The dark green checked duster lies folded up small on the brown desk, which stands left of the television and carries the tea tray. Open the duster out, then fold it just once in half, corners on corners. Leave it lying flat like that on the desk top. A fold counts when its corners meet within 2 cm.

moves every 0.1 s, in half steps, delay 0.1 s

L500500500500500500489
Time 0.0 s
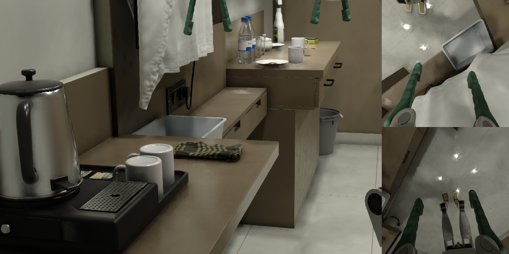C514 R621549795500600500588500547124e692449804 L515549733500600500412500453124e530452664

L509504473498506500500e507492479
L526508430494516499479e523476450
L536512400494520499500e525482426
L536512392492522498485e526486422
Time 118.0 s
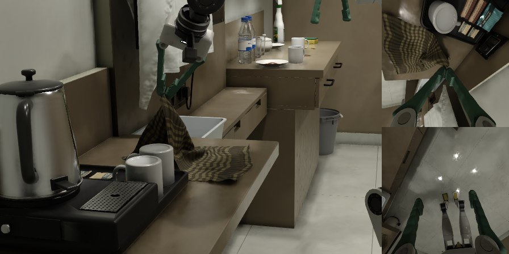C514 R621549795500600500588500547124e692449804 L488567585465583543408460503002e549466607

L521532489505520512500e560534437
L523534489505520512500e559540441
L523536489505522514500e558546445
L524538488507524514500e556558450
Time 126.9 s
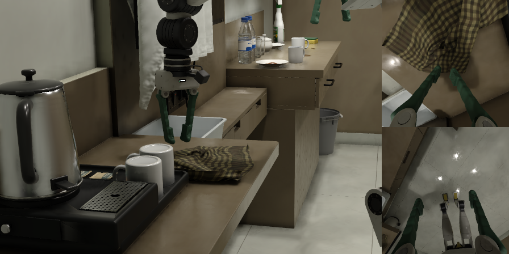C514 R621549795500600500588500547124e692449804 L492602621497600498413496451026e551484598

L502512500500496500497
L503536505500490500500
L505544505500488500500
L501530502
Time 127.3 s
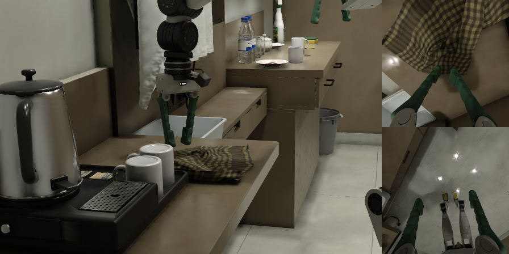C514 R621549795500600500588500547124e692449804 L492606621497600498414497448025e550485599

L500512500
L499504498
L497502497500500500509
L495500497
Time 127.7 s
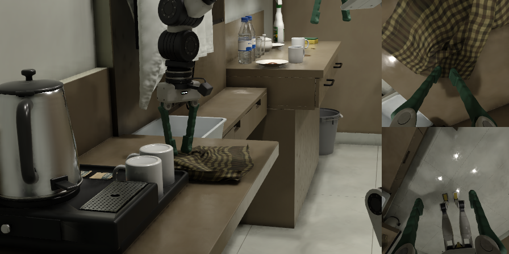C514 R621549795500600500588500547124e692449804 L493610622497600498416497446023e549487600

L493500496500500498516
L493502496e498506501
L495502497500500500507e500508498
L493502496500500500500
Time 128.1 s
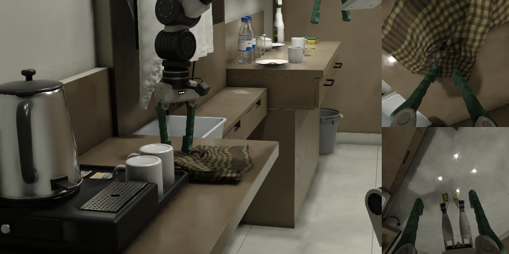C514 R621549795500600500588500547124e692449804 L491609621498600499416498446038e548488600

L493502496500500500504
L495502497500500500500
hold
hold
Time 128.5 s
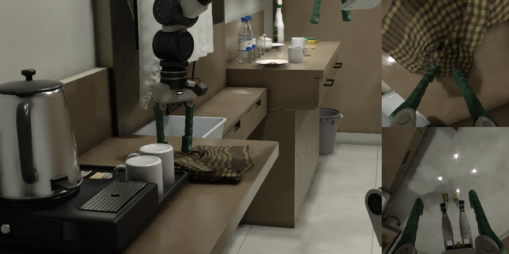C514 R621549795500600500588500547124e692449804 L490609620498600499416498446049e548488600

L498500500
L498496500
L498482500
L499462498
L488460489500500498494
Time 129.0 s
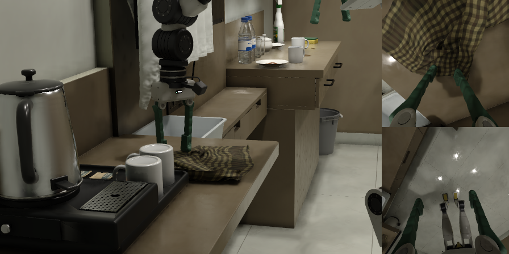C514 R621549795500600500588500547124e692449804 L490608620498600499416498446049e548487600

L468476479
L453492473500500498488
L450496471502500499500
L463496476
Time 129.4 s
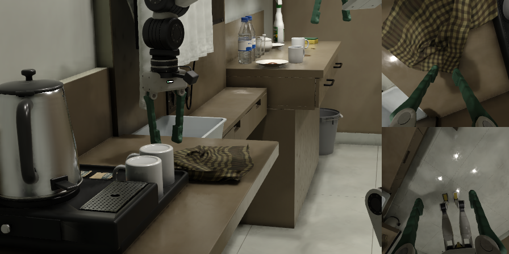C514 R621549795500600500588500547124e692449804 L484602616499600499416499446036e546486602

L483496487500500500500
hold
hold
hold
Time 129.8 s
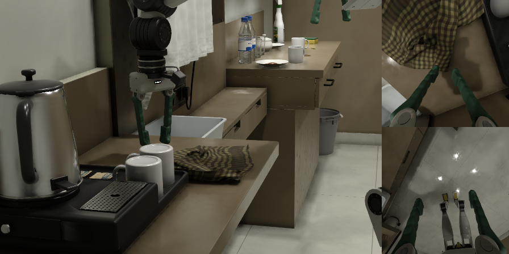C514 R621549795500600500588500547124e692449804 L479601613500600500416500446036e543487605

L523502514498500501491
L544504528497500503486e532494471
L555510535
L552518532500500502500
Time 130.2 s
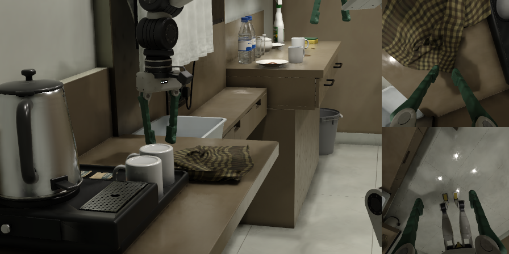C514 R621549795500600500588500547124e692449804 L484602616499600499416498446035e547486602

L530530520
L511538507
L500530502
L498518500500500500504
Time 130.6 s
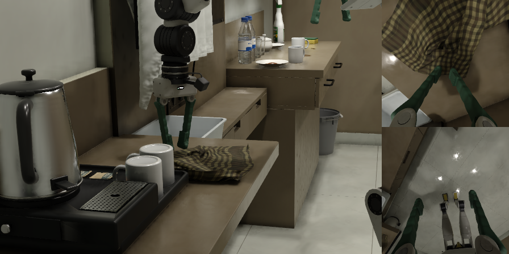C514 R621549795500600500588500547124e692449804 L491608621497600498416497446022e549487600

L499508498500500500500
L499502498500500500514
L493502496500500498500
L491502496500500498517
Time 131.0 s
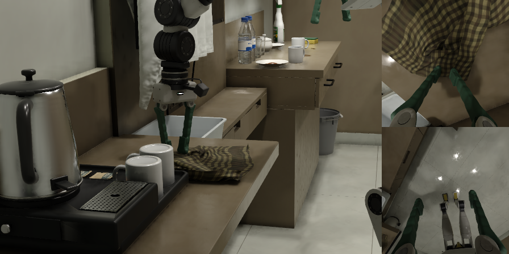C514 R621549795500600500588500547124e692449804 L490609620497600499416497446029e548488600

L491502494
L491504494500500500513
L489504493
L489504495500500498513
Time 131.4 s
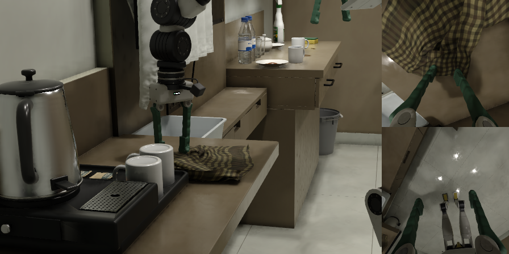C514 R621549795500600500588500547124e692449804 L489609619498600499416498445053e547488601

L489504493
L491504494500500500510
L491504494
L493504496
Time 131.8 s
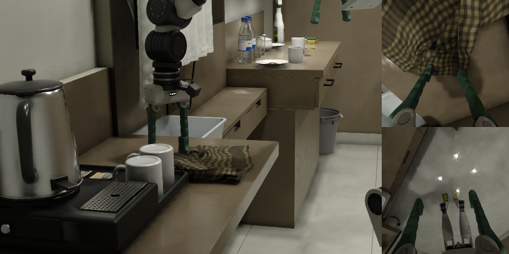C514 R621549795500600500588500547124e692449804 L486609618499600499416499445072e546489602

hold
hold
hold
L497498497
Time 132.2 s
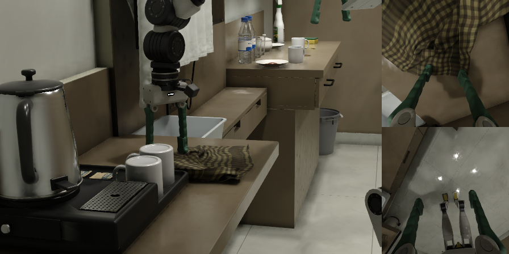C514 R621549795500600500588500547124e692449804 L486609617499600500416499445072e545489603

L493492496500500498497
L489484493
L487478493500500500492
L484470490e502496499
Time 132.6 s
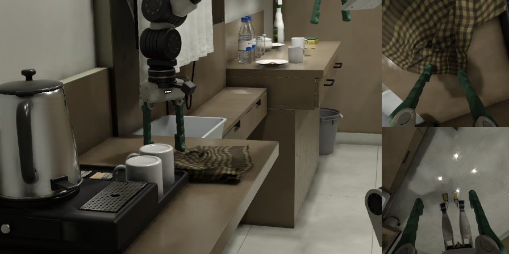C514 R621549795500600500588500547124e692449804 L484607616500600500416500445065e545488603

L483468487500500500492e498500501
L473470485
L468474481500502500493
L466482479
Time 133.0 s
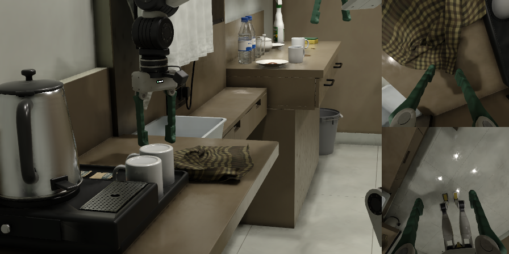C514 R621549795500600500588500547124e692449804 L479600613499600500416499446054e544487604

L472490480
L482496489
hold
hold
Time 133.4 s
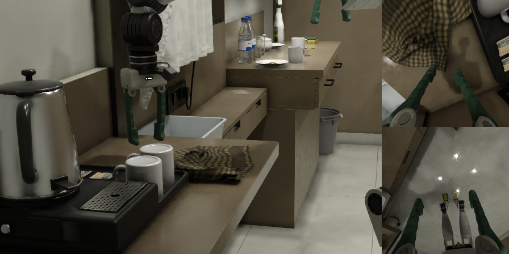C514 R621549795500600500588500547124e692449804 L474598610499600500416500446050e541488607

hold
L502514507500492500500
L505530514500484498500
L505540512
L501540504500496500500
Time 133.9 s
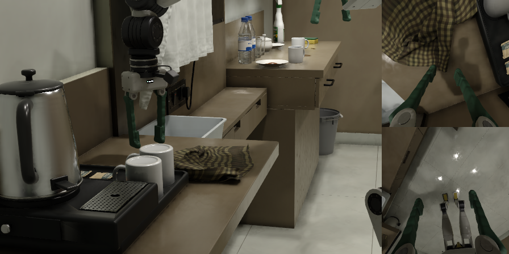C514 R621549795500600500588500547124e692449804 L475601611500600500419500441050e540489607

L500532502
L500522500500500502486
L499512498
L497504497500500500474
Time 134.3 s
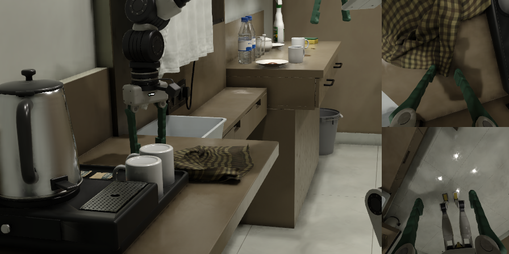C514 R621549795500600500588500547124e692449804 L475608612500600500420500440050e539492608

hold
L498502500500500500481
L497502497
L497502497500500500484
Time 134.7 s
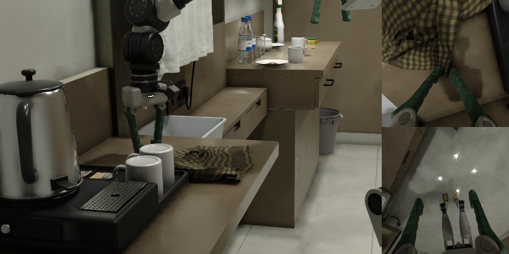C514 R621549795500600500588500547124e692449804 L474609612500600500420500440017e538493609

L497502497
hold
hold
L498500500
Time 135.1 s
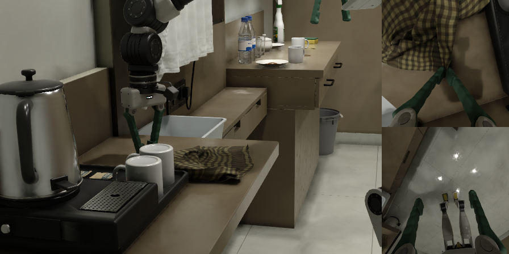C514 R621549795500600500588500547124e692449804 L474609611500600500420500440002e538493610

hold
L500500500
L502496500
L505486503
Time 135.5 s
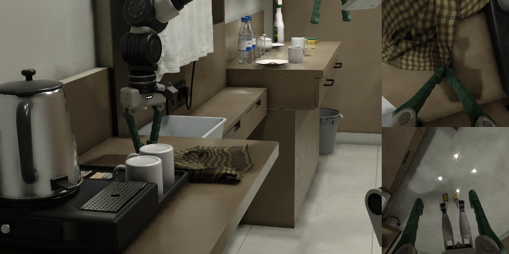C514 R621549795500600500588500547124e692449804 L474609611500600500420500440002e538493610

L513472505
L519462507
L515472506
hold
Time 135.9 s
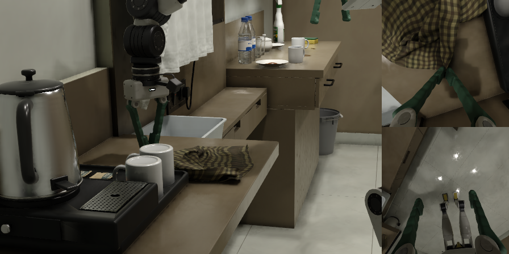C514 R621549795500600500588500547124e692449804 L476604612499600500420499440002e541490607

hold
L498502501
hold
hold
